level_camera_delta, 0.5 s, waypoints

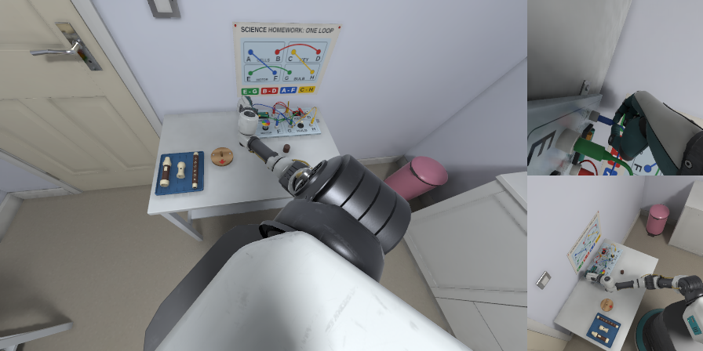R -11 579 717, 53 41 74, -81 -2 59, 0, tips 16 37 105, 19 53 108, 7 44 67, -10 41 59, -22 40 54. Base. Head -52 57. Camera 640, 6 86 50, 100 -7 0

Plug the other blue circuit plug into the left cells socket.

R499502502500500500500t503513492i503484490m500501498r499502498l500501499 B500500500 E501500
